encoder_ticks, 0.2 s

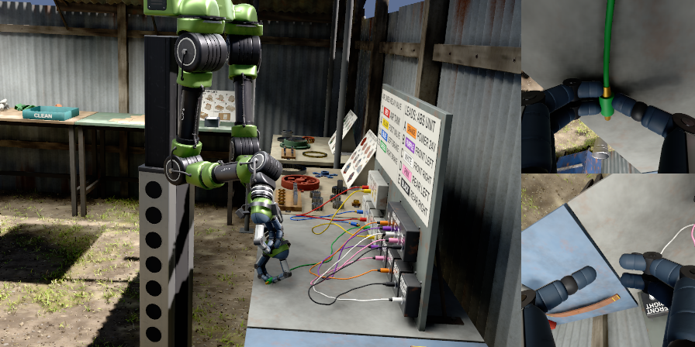R joints 26 -16 123 -34 -82 -104, 371 -419 192, 26 -4 -96, 17 99 1, 24, tips 0 -21 129, 12 20 131, -12 20 130. L joints -62 10 64 -29 -41 -120, 332 -214 0, -6 -15 -99, 92 -38 0, 7, tips 0 12 127, 12 -12 129, -12 -13 130. Torso joints 821. Base. Camera 680 -1820 766, -23 94 -24, 97 25 5
2343,1866,3453,1659,1112,869,24,0,-21,129,12,20,131,-12,20,130,1342,2165,2774,1715,1585,678,7,0,12,127,12,-12,129,-12,-13,130,821,0,0,2048

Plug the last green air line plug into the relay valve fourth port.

2343,1865,3453,1659,1112,869,24,0,-21,129,12,20,131,-12,20,130,1345,2148,2835,1737,1545,650,0,0,-4,116,12,1,122,-12,2,122,821,0,0,2048
